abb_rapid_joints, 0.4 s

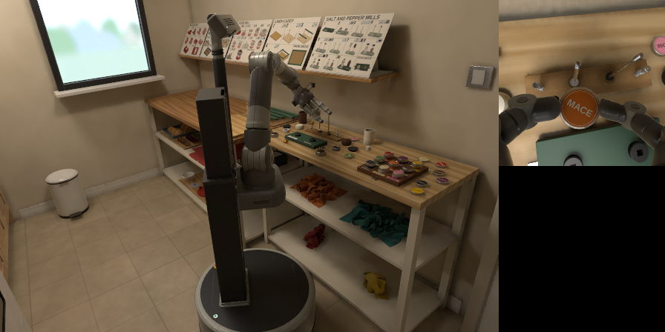R joints -73 22 -7 91 -47 59 137, 426 550 126, 53 13 -84, 32 -94 6, 38, tips 0 -34 158, 30 126 155, 0 27 161, -30 117 164. Torso joints 566. Base. Camera 3 -1243 675, 2 91 -42, 100 -5 -8
MoveAbsJ [-72.5,22.2,-7.2,90.9,-46.7,58.6,137.5], vmax, fine, tool0;
g_MoveTo 37.6;
Set_thumb [0.0,-33.9,158.2];
Set_index [30.3,126.3,155.1];
Set_middle [0.0,27.0,160.9];
Set_ring [-30.3,117.0,163.6];
Set_torso [565.6];
Set_base [0.0,0.0,0.0];

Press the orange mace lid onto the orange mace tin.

MoveAbsJ [-67.9,16.1,-9.7,100.1,-44.7,57.2,137.6], vmax, fine, tool0;
g_MoveTo 22.8;
Set_thumb [0.0,-27.2,155.4];
Set_index [30.3,126.6,154.9];
Set_middle [0.0,15.9,156.5];
Set_ring [-30.3,122.2,158.4];
